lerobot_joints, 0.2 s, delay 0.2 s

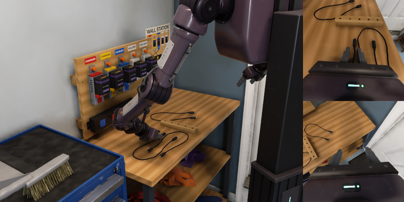R joints -38 0 15 129 -22 -50 13, 388 -277 220, 63 -1 -77, 0 -100 1, 74. L joints 10 24 -12 42 -61 7 -23, 437 200 17, 34 -74 -58, -91 -42 0, 22. Torso joints 944. Base. Camera -725 763 719, 84 -39 -37, -43 -90 -3
{"right_j1.pos": -37.9, "right_j2.pos": -0.2, "right_j3.pos": 14.8, "right_j4.pos": 128.5, "right_j5.pos": -21.8, "right_j6.pos": -49.5, "right_j7.pos": 13.1, "right_grip.pos": 67, "left_j1.pos": 9.8, "left_j2.pos": 24.3, "left_j3.pos": -11.7, "left_j4.pos": 42.3, "left_j5.pos": -60.6, "left_j6.pos": 7.3, "left_j7.pos": -23.1, "left_grip.pos": 20, "t1.pos": 944.3, "forward.pos": 0.0, "left.pos": 0.0, "turn_left.pos": 0.0}

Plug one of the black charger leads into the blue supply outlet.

{"right_j1.pos": -37.9, "right_j2.pos": -0.3, "right_j3.pos": 14.8, "right_j4.pos": 128.5, "right_j5.pos": -21.8, "right_j6.pos": -49.5, "right_j7.pos": 13.1, "right_grip.pos": 67, "left_j1.pos": 10.6, "left_j2.pos": 22.0, "left_j3.pos": -12.5, "left_j4.pos": 42.9, "left_j5.pos": -58.5, "left_j6.pos": 5.3, "left_j7.pos": -22.1, "left_grip.pos": 20, "t1.pos": 944.3, "forward.pos": 0.1, "left.pos": 0.1, "turn_left.pos": 0.0}
